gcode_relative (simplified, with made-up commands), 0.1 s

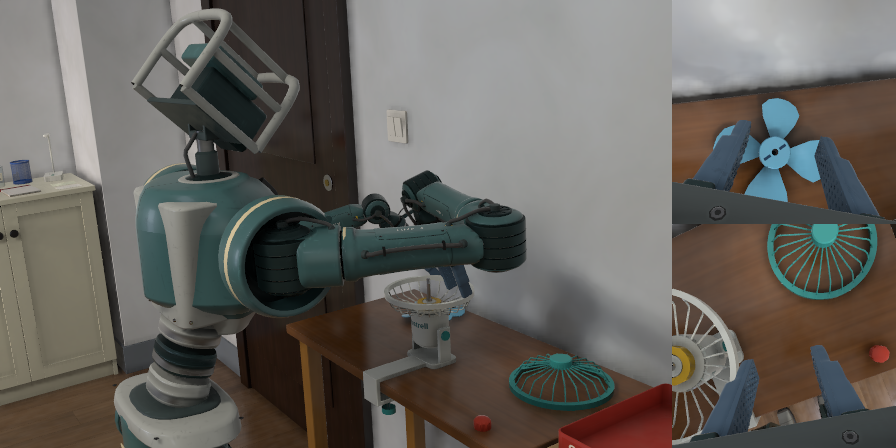R 468 -103 214, 32 -4 -95, -14 -99 0, 46. L 657 238 125, 57 -21 -79, -34 -94 0, 56. Base. Camera -433 -1238 717, 48 84 -25, 86 -51 -7

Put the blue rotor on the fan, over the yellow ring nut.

T1 G91 G1 X-4.5 Y-16.7 Z-10.8 A0.2 B-2.5 C7.4 S46.3
T2 G91 G1 X0.2 Y-0.3 Z-9.4
